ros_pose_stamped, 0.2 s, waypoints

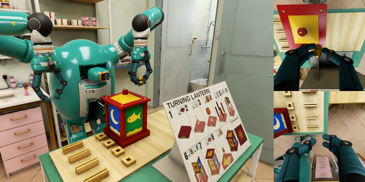R 370 -284 262, 0 0 -100, 2 -100 0, 16, tips 0 -17 145, 12 16 147, -12 16 147. L 453 59 275, 0 -1 -100, 7 100 -1, 16, tips 0 16 144, 12 -17 146, -12 -17 146. Base. Camera 1000 -416 459, -74 61 -30, 64 77 -1
right_pose: {position: {x: 0.3695, y: -0.2842, z: 0.2618}, orientation: {x: 1.000, y: 0.011, z: 0.002, w: 0.001}}
right_gripper: {position: 0.0163}
right_thumb: {thumb_x: 0.0000, thumb_y: -0.0174, thumb_z: 0.1454}
right_index: {index_x: 0.0115, index_y: 0.0164, index_z: 0.1471}
right_middle: {middle_x: -0.0115, middle_y: 0.0158, middle_z: 0.1470}
left_pose: {position: {x: 0.4527, y: 0.0594, z: 0.2750}, orientation: {x: 0.035, y: 0.999, z: -0.003, w: 0.002}}
left_gripper: {position: 0.0162}
left_thumb: {thumb_x: 0.0000, thumb_y: 0.0158, thumb_z: 0.1439}
left_index: {index_x: 0.0115, index_y: -0.0175, index_z: 0.1458}
left_middle: {middle_x: -0.0115, middle_y: -0.0175, middle_z: 0.1460}
base: {forward: 0.0000, left: 0.0000, turn_left: 0.000}

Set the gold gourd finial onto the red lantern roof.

right_pose: {position: {x: 0.3698, y: -0.2844, z: 0.2615}, orientation: {x: 1.000, y: 0.011, z: 0.002, w: 0.001}}
right_gripper: {position: 0.0161}
right_thumb: {thumb_x: 0.0000, thumb_y: -0.0175, thumb_z: 0.1454}
right_index: {index_x: 0.0115, index_y: 0.0165, index_z: 0.1470}
left_pose: {position: {x: 0.4241, y: 0.0256, z: 0.2796}, orientation: {x: 0.031, y: 1.000, z: -0.004, w: -0.003}}
left_gripper: {position: 0.0017}
left_thumb: {thumb_x: 0.0000, thumb_y: -0.0037, thumb_z: 0.1351}
left_index: {index_x: 0.0115, index_y: -0.0007, index_z: 0.1397}
left_middle: {middle_x: -0.0115, middle_y: -0.0013, middle_z: 0.1399}
base: {forward: 0.0000, left: -0.0001, turn_left: 0.000}
